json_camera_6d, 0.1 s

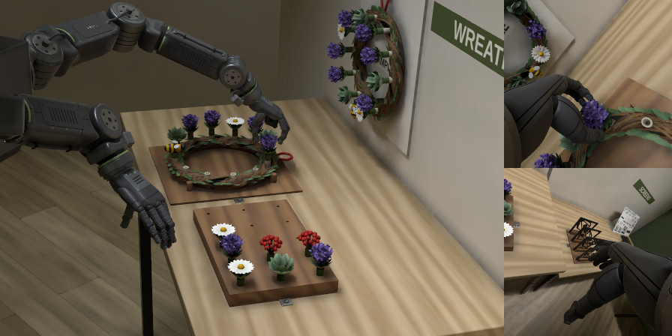R -183 110 1472, -4 90 44, 87 24 -43, 81, tips 13 -10 103, 18 89 104, 3 90 105, -11 90 102, -24 88 86. L 45 -75 2161, -3 90 44, -100 -1 -7, 47, tips 10 -8 104, 20 -67 105, 4 -67 105, -9 -36 47, -18 -35 42. Base. Camera 957, 3 -90 -44
{"right": {"position": [-0.183, 0.110, 1.472], "rotation": [0.497, -0.364, 0.788, 0.867, 0.245, -0.434], "gripper": 0.081, "thumb": [0.013, -0.010, 0.103], "index": [0.018, 0.089, 0.104], "middle": [0.003, 0.090, 0.105], "ring": [-0.011, 0.090, 0.102], "little": [-0.024, 0.088, 0.086]}, "left": {"position": [0.045, -0.075, 2.161], "rotation": [0.057, 0.439, -0.897, -0.998, -0.006, -0.067], "gripper": 0.047, "thumb": [0.010, -0.008, 0.104], "index": [0.020, -0.067, 0.105], "middle": [0.004, -0.067, 0.105], "ring": [-0.009, -0.036, 0.047], "little": [-0.018, -0.035, 0.042]}, "base": [0.000, 0.000, 0.000]}

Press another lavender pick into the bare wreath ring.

{"right": {"position": [-0.184, 0.111, 1.471], "rotation": [0.497, -0.364, 0.788, 0.867, 0.245, -0.434], "gripper": 0.081, "thumb": [0.013, -0.010, 0.103], "index": [0.018, 0.089, 0.104], "middle": [0.003, 0.090, 0.105], "ring": [-0.011, 0.090, 0.102], "little": [-0.024, 0.088, 0.086]}, "left": {"position": [0.045, -0.104, 2.144], "rotation": [0.057, 0.439, -0.896, -0.998, -0.004, -0.065], "gripper": 0.062, "thumb": [0.011, 0.000, 0.103], "index": [0.020, -0.076, 0.105], "middle": [0.005, -0.078, 0.105], "ring": [-0.009, -0.035, 0.050], "little": [-0.018, -0.034, 0.045]}, "base": [0.000, 0.000, 0.000]}
